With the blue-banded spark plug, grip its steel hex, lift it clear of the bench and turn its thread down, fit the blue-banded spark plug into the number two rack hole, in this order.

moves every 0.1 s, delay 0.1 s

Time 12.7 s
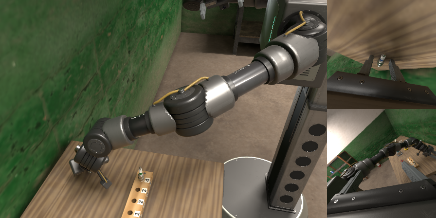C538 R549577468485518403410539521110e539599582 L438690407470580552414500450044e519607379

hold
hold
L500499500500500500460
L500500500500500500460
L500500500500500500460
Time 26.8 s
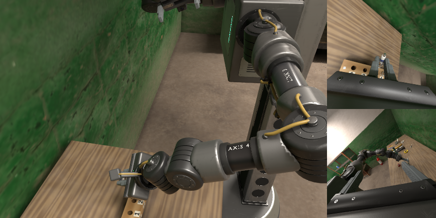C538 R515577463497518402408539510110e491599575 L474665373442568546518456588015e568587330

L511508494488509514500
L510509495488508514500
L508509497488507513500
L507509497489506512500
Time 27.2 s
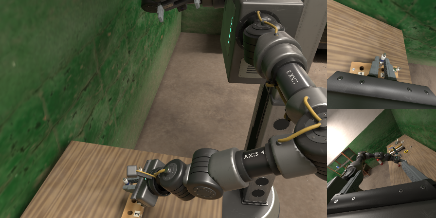C538 R515577463497518402408539510110e491599575 L478668371435563542536477590015e574587330

L505508498491505509500
L504507498493504508500
L502505499495503505500
L501503500496502503500
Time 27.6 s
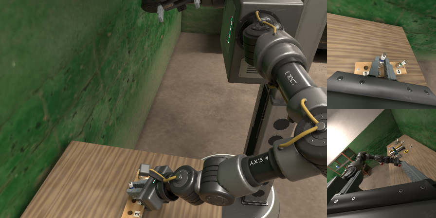C538 R515577463497518402408539510110e491599575 L481671370429559539545494589015e575587330

L500501500498501502500
hold
hold
hold
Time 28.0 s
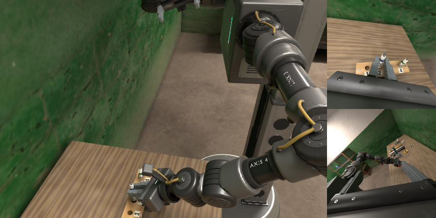C538 R515577463497518402408539510110e491599575 L481672370428558539546499589015e574587330

L500501502501500501500
L501503502502499503500
L501504501
L501504500501500501500
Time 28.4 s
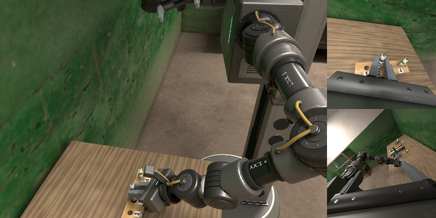C538 R515577463497518402408539510110e491599575 L481673370426555539546498589015e573588330

L500503501e493499500
L500503500e492498500
L500504500
L500505500
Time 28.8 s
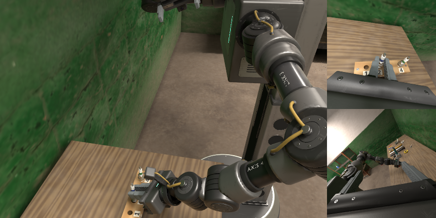C538 R515577463497518402408539510110e491599575 L481674370426555540546498589015e571587330

L500505501
L500506500
L500507500
L500507500
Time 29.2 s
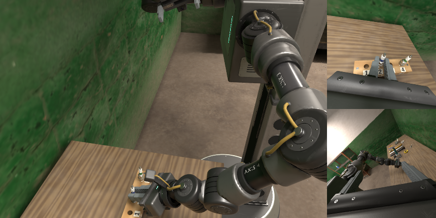C538 R515577463497518402408539510110e491599575 L481677370426555539546498589015e569588330

L501506501
L501505501
hold
L500502501
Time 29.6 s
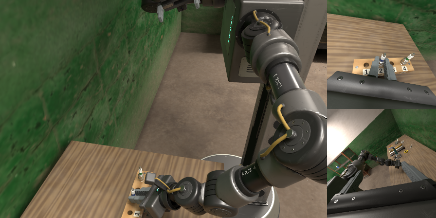C538 R515577463497518402408539510110e491599575 L481679370426555539546498589015e567589330

hold
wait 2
L500502501500500499514
L500502501500500499513
hold
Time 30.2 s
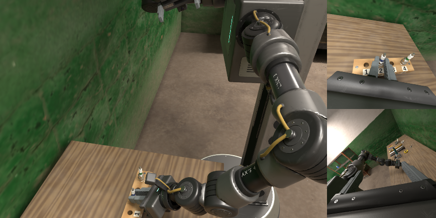C538 R515577463497518402408539510110e491599575 L481679370426554539546498589015e566589330

hold
L503496498
L508492496
L514484493e521488499
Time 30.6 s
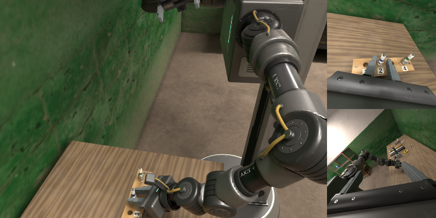C538 R515577463497518402408539510110e491599575 L481679370426555539546498589028e566589330

Re500500500 L520475490e531481500
L522466488e540477502
L522461489
L518460491
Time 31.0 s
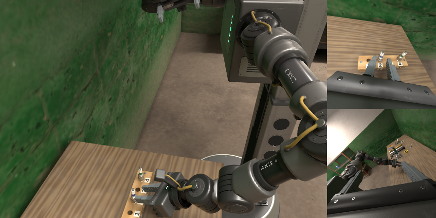C538 R515577463497518402408539510110e491599575 L488670366426555539546498589028e578582330

L514465493
L508476496
L503488499
hold
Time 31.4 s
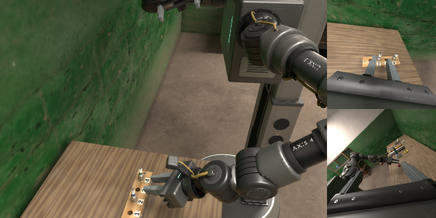C538 R515577463497518402408539510110e491599575 L494656363426555539546498589028e592574333

hold
hold
hold
L500500500
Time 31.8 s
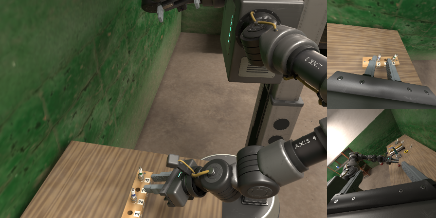C538 R515577463497518402408539510110e491599575 L494656363426555539546498589028e592574333

hold
hold
hold
hold
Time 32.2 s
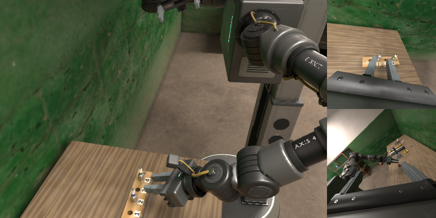C538 R515577463497518402408539510110e491599575 L494656363426555539546498589028e592574333

hold
hold
hold
hold
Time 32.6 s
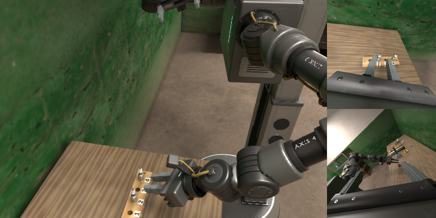C538 R515577463497518402408539510110e491599575 L494656363426555539546498589028e592574333

done
